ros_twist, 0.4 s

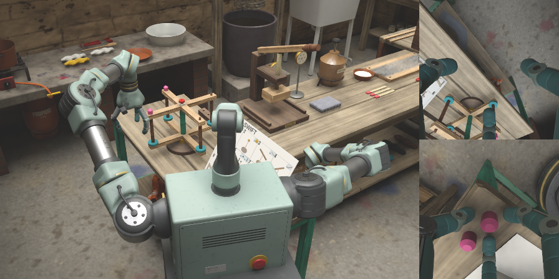R 463 -451 780, 0 0 -100, -47 88 0, 39, tips 0 -28 147, 24 14 146, -24 14 146. L 596 199 1145, 0 1 -100, -24 97 1, 84, tips 0 50 147, 43 -25 147, -43 -25 146. Base. Camera -721 183 1959, 81 -16 -56, -20 -98 -1

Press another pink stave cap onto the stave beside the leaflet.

right_twist: {linear: {x: 0.000, y: 0.000, z: 0.000}, angular: {x: 0.00, y: 0.00, z: 0.00}}
right_gripper: {position: 0.030}
right_thumb: {thumb_x: 0.000, thumb_y: 0.014, thumb_z: 0.000}
right_index: {index_x: -0.010, index_y: -0.007, index_z: -0.001}
right_middle: {middle_x: 0.009, middle_y: -0.005, middle_z: 0.002}
left_twist: {linear: {x: 0.000, y: 0.000, z: 0.000}, angular: {x: 0.00, y: 0.00, z: 0.00}}
left_gripper: {position: 0.084}
left_thumb: {thumb_x: 0.000, thumb_y: 0.000, thumb_z: 0.000}
left_index: {index_x: 0.000, index_y: 0.000, index_z: 0.000}
left_middle: {middle_x: 0.000, middle_y: 0.000, middle_z: 0.000}
cmd_vel: {linear: {x: 0.000, y: 0.000}, angular: {z: 0.000}}
